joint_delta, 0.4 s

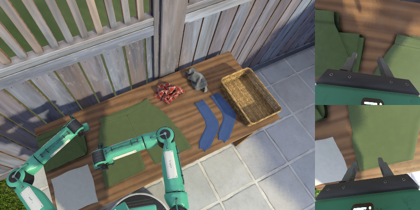R joints 85 5 -94 105 84 -87 89, 422 107 931, -1 0 -100, 21 -98 0, 60. L joints 78 43 -85 93 69 -82 63, 675 255 914, 22 7 -97, 22 -98 -2, 60. Torso joints 637. Base. Camera 127 -153 2326, 43 -7 -90, -15 -99 1

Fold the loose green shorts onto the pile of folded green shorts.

R469473462516461525527490 L487391486394446530546490 B500500500
